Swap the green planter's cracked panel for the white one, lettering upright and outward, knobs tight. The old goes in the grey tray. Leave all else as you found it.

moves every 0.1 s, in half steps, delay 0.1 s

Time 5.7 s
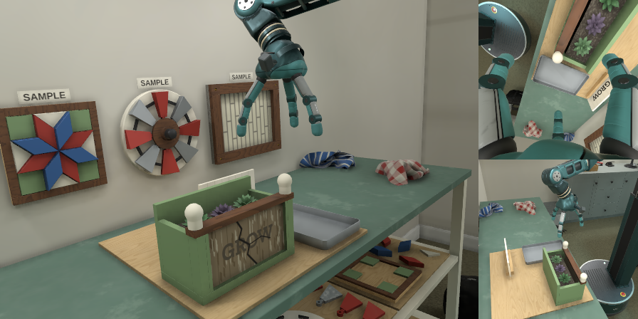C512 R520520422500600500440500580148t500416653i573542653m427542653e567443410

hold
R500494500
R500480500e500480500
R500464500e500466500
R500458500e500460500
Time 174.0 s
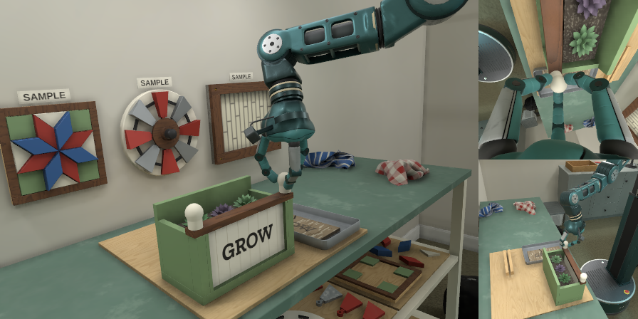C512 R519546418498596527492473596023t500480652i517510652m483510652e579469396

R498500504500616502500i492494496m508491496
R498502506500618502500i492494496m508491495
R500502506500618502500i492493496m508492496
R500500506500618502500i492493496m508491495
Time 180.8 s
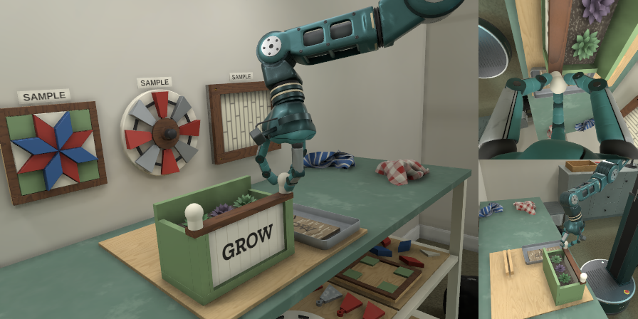C512 R519546418498596527491473596023t500480653i517510653m482510653e578468396

R498500502500612502500
R498500502500612502500
R500500502500612502500
R500500502500612502500
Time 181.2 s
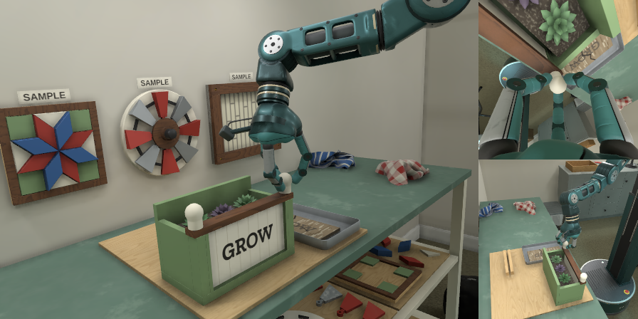C512 R519546419517596522557472577023t500479653i517510653m483510653e579470396

R500500504502612502500
R500500504502610502500
R500500502502602502500
R500500502502564502500
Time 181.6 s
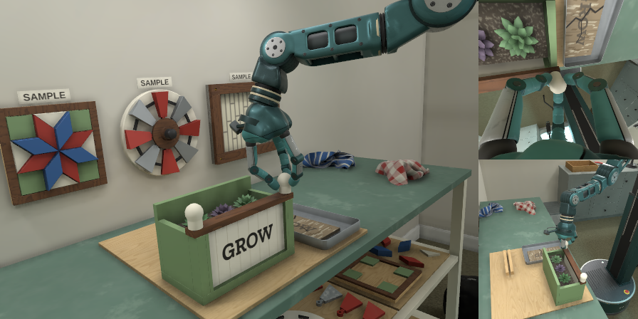C512 R519546419528596502596472509023t500479653i517510653m483510653e580472395

R500500500502524502500
hold
Rt500509496i491495495m510494495
R500500500500498500500t500505497i494497497m506496497
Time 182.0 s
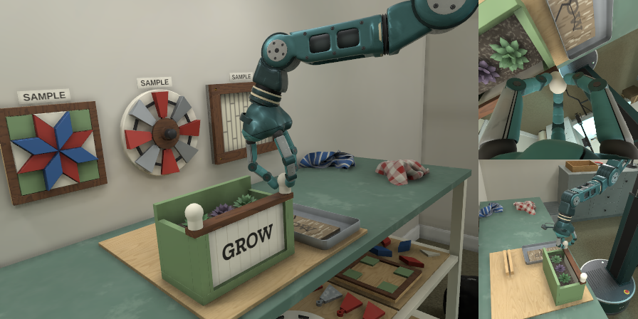C512 R519546419526596495594473481023t500479653i517510653m483510653e581473395

R500500500500490500500t500502499i498499499m502499499
R500500498500476500500t500499500i500500501m499500500
R502500496500440500500t500499500i501501500
R502500496500406500500t500498500i501501500m499501500
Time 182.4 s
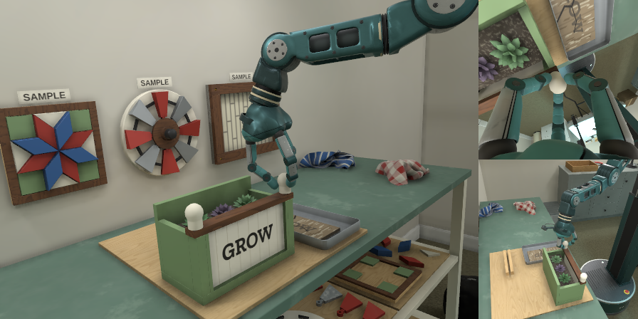C512 R519546419527596497596473489025t500478653i518510653m482511653e581472395

R502500498500392500500t500498500i502501499m498501500
R502498498500390500500t500498500i502501500m497502500
R502500498498390500500t500498500i502501500
R502500498498388500500t500499500i502501500
